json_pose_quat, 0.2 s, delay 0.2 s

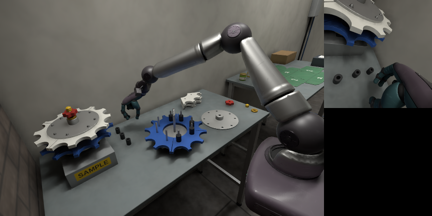R 698 61 942, -1 0 -100, 89 45 -1, 31, tips 15 24 124, 23 70 125, 6 70 125, -10 40 66, -21 39 59. Base. Camera 112 516 1374, 57 -67 -48, -79 -61 -8
{"arm": {"position": [0.698, 0.061, 0.942], "rotation": [0.004, -0.526, -0.851, 0.001], "gripper": 0.031, "thumb": [0.015, 0.024, 0.124], "index": [0.023, 0.070, 0.125], "middle": [0.006, 0.070, 0.125], "ring": [-0.010, 0.040, 0.066], "little": [-0.021, 0.039, 0.059]}, "base": [0.000, 0.000, 0.000]}

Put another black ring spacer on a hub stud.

{"arm": {"position": [0.768, 0.116, 0.917], "rotation": [-0.001, -0.513, -0.858, 0.000], "index": [0.023, 0.070, 0.126], "middle": [0.006, 0.071, 0.125], "little": [-0.022, 0.039, 0.060]}}
